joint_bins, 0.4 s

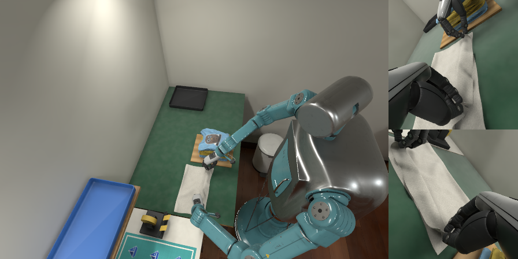R joints 27 31 -56 94 15 -49 35, 455 -121 26, 3 3 -100, 92 38 4, 0, tips 16 42 123, 20 56 125, 4 55 124. L joints 40 28 -58 71 76 -45 -46, 479 115 27, -1 -6 -100, -41 91 -5, 0, tips 15 -42 122, 21 -55 125, 4 -54 124. Torso joints 396. Base. Camera 373 497 1195, 16 -60 -78, -98 -19 -5

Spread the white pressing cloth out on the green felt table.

127 129 128 131 127 127 129 0 128 128 128 128 128 128 128 128 128 124 133 129 136 129 129 130 0 128 128 128 128 128 128 128 128 128 128 128 128 128
